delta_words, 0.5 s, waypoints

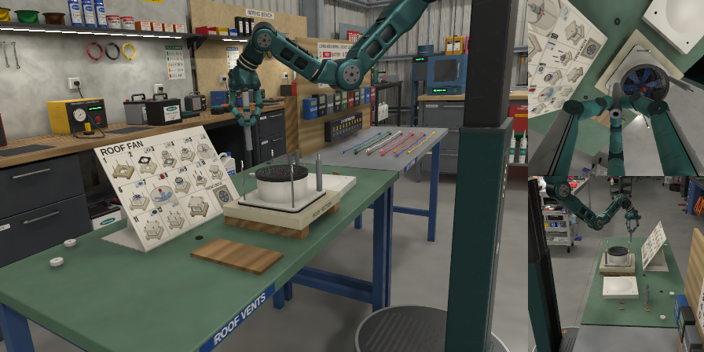R -58 139 1160, 0 100 1, 90 0 -44, 11, tips 0 -13 151, 12 7 151, -13 7 151. Base. Camera 1233, -2 26 97, 100 6 0

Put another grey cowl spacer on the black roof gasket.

R left 18 down 7 near 63 tipnear 1 ccw 7 tipleft 1 close 11t500516491i483488489m518487488 B500500500
